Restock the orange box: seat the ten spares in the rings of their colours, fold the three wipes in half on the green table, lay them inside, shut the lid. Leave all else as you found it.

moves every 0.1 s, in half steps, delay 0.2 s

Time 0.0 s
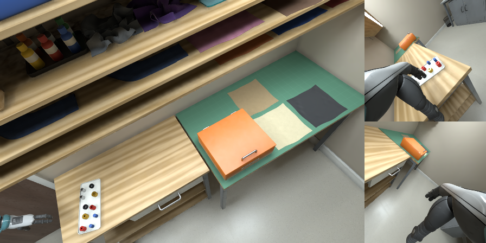C556 R375734212500600500594500534096t515488623i521606624m504606625e358690130 L279759280500600500406500466096t515512623i521394624m504394625e192735249

hold
B501500501
B504498502
B508496504
B513495506
B517494508
B520492511
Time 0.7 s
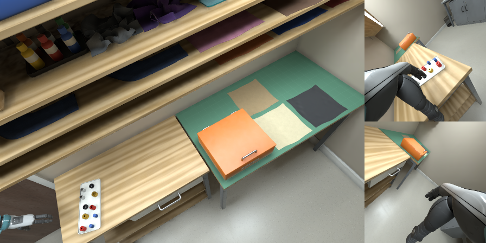C556 R377734213500600500594500535096t515488623i521606624m504606625e362690132 L280759280500600500406500465096t515512623i521394624m504394625e195735249

B524490513
B528489515
B532487516
B536486518
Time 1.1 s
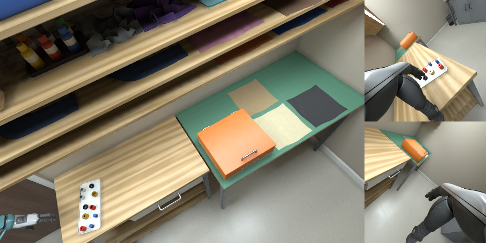C556 R383734217500600500593500538096t515488623i521606624m504606625e370690134 L285759281500600500407500462096t515512623i521394624m504394625e200735247

B539485520
B542484522
B546482523
B549481525
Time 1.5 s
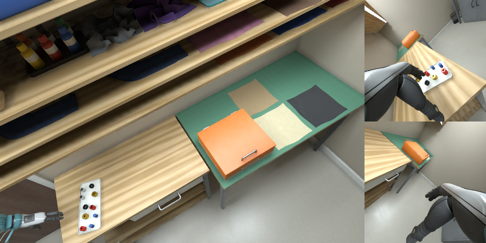C556 R399734225500600500590500544096t515488623i521606624m504606625e393690143 L296759283500600500410500456096t515512623i521394624m504394625e216735243

B551480527
B554479528
B557478529
B559478530
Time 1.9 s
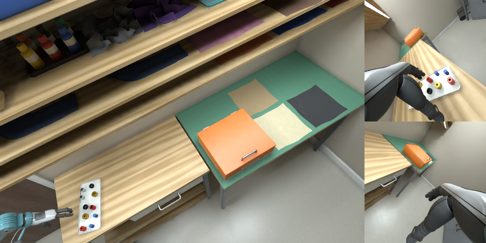C556 R414734235500600500587500550096t515488623i521606624m504606625e412690151 L308759285500600500413500450096t515512623i521394624m504394625e228735241

B561477531
B563476532
B565476533
B566476534
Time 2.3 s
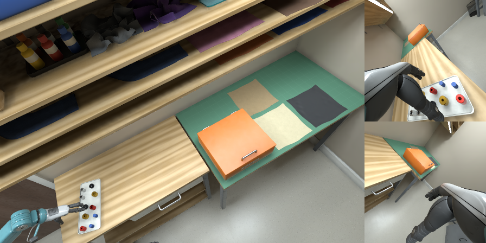C556 R437734252500600500581500558096t515488623i521606624m504606625e447690171 L326759291500600500419500442096t515512623i521394624m504394625e254735238

B567475535
B568474535
B569474535
B569474535
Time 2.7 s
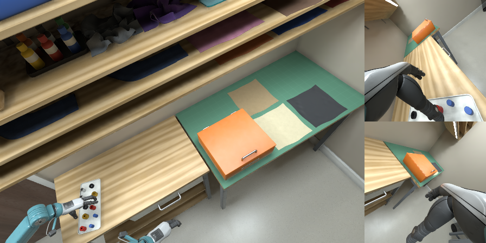C556 R455734269500600500575500566096t515488623i521606624m504606625e469690187 L341759298500600500425500434096t515512623i521394624m504394625e272735238

B569474535
B569474536
B569474536
B569474535
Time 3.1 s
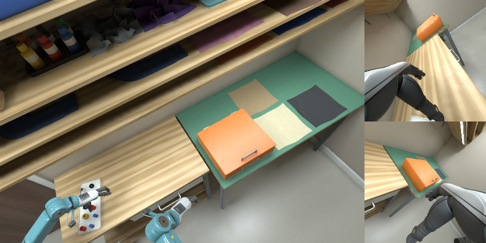C556 R475734291500600500568500573096t515488623i521606624m504606625e497690211 L358759307500600500432500427096t515512623i521394624m504394625e296735241

B568475534
B567475534
B565475534
B564476533
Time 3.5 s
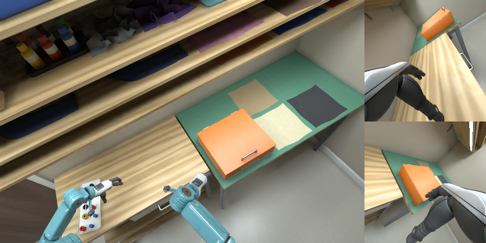C556 R492734315500600500559500580096t515488623i521606624m504606625e523690238 L374759319500600500441500420096t515512623i521394624m504394625e319735246

B562477532
B560477531
B558478529
B556479528
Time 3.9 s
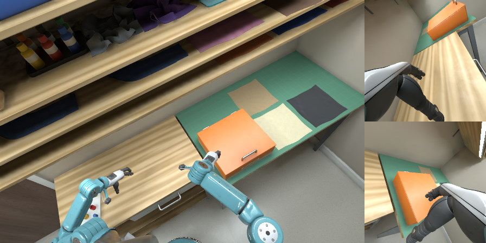C556 R506734343500600500550500587096t515488623i521606624m504606625e548690272 L389759332500600500450500413096t515512623i521394624m504394625e345735254

B553480527
B550481526
B547482524
B544482523
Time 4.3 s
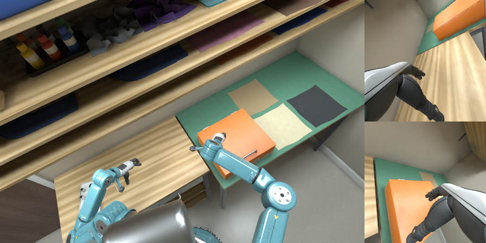C556 R515734364500600500542500591096t515488623i521606624m504606625e563690297 L399759344500600500458500409096t515512623i521394624m504394625e362735262

B541484521
B537485519
B534487517
B530488516
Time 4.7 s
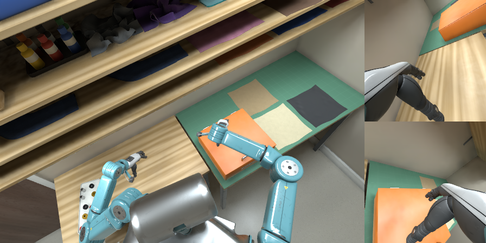C556 R521734382500600500536500593096t515488623i521606624m504606625e573690317 L407759354500600500464500407096t515512623i521394624m504394625e375735269

B526490514
B523491512
B519492510
B515494507
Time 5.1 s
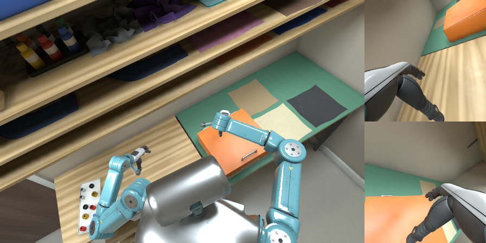C556 R524734394500600500532500595096t515488623i521606624m504606625e578690331 L411759360500600500468500405096t515512623i521394624m504394625e382735274

B510496505
B506497503
hold
hold
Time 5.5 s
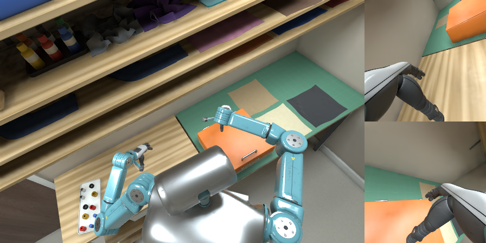C556 R525734399500600500530500596096t515488623i521606624m504606625e581690337 L414759364500600500470500404096t515512623i521394624m504394625e386735277

hold
hold
hold
R512500495500496500500 L506496521t500498501i500502501m500503500
